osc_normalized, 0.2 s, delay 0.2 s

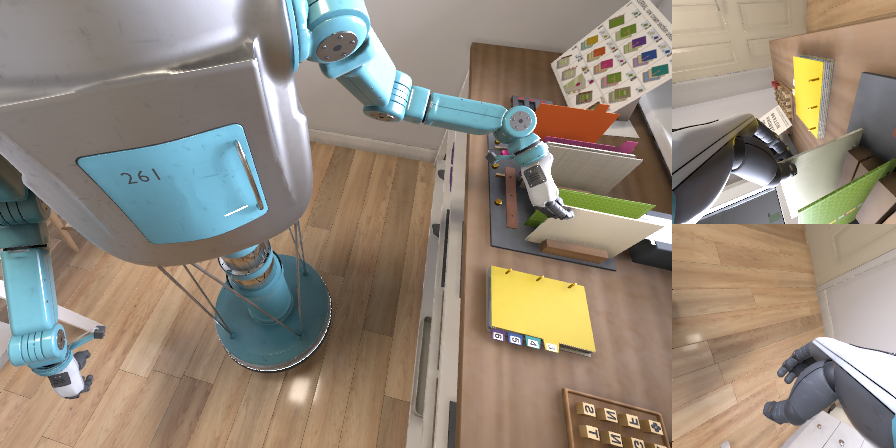R 145 -444 619, -51 -21 -84, 86 -24 -46, 40, tips 15 19 125, 21 74 125, 4 75 126. L 258 716 898, 46 69 -56, -83 55 0, 0, tips 15 -40 124, 20 -53 125, 4 -53 125. Base. Camera 471 104 1464, -52 18 -84, 33 94 0

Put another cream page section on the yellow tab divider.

[0.000, 0.000, 0.000, 0.000, 0.000, 0.000, 0.16, 0.000, 0.000, 0.000, 0.000, 0.000, 0.000, 0.000, 0.000, 0.000, 0.000, 0.000, 0.284, 0.000, 0.000, 0.000, 0.99, 0.000, 0.000, 0.000, 0.000, 0.000, 0.000, 0.000, 0.000, 0.000, 0.000, 0.000, 0.000]
